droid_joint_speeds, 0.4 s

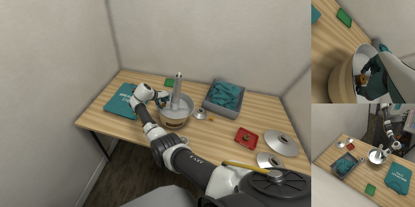R joints 40 -5 50 -51 -82 59, 585 -304 141, -18 -27 -95, 54 -83 13, 18, tips 12 23 124, 15 68 125, 7 45 63, -10 41 57, -22 41 51. Torso joints 447. Base. Head -23 46. Camera 69 -34 751, 64 -27 -72, -39 -92 0

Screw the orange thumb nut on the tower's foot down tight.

[-0.61, 0.12, 1.06, 0.74, 0.81, -1.96, 0.79, 0.004, -0.003, 0.000, 0.000, 0.005, 0.000, 0.000, -0.003, 0.015, 0.001, -0.006, 0.011, 0.000, -0.005, 0.010, 0.000, 0.000, 0.000, 0.000, 0.00, 0.00]
